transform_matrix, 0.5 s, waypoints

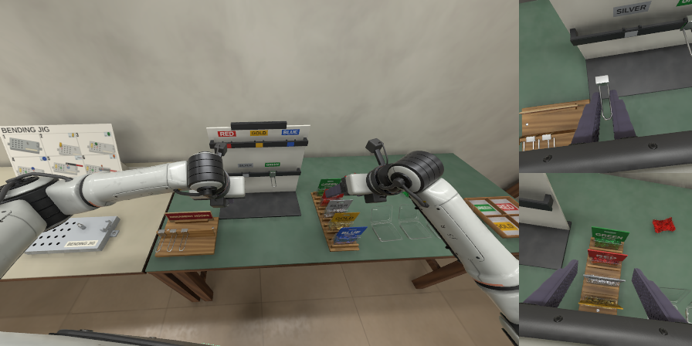R 539 -225 911, 49 8 -87, 17 -99 0, 93. L 476 153 901, 43 8 -90, 17 -99 -1, 17. Base. Head 7 45. Camera 151 9 1357, 71 8 -70, 12 -99 0
right matrix: 0.853 0.165 0.495 0.539 0.143 -0.986 0.082 -0.225 0.502 0.001 -0.865 0.911; gripper: 0.093
left matrix: 0.888 0.166 0.428 0.476 0.147 -0.986 0.077 0.153 0.435 -0.006 -0.900 0.901; gripper: 0.017
base: 0.000 0.000 0.000
head: 0.117 0.779

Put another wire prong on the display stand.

right matrix: 0.853 0.166 0.495 0.539 0.143 -0.986 0.084 -0.225 0.502 0.000 -0.865 0.911
left matrix: 0.886 0.164 0.434 0.548 0.147 -0.986 0.073 0.106 0.440 -0.001 -0.898 0.926; gripper: 0.012
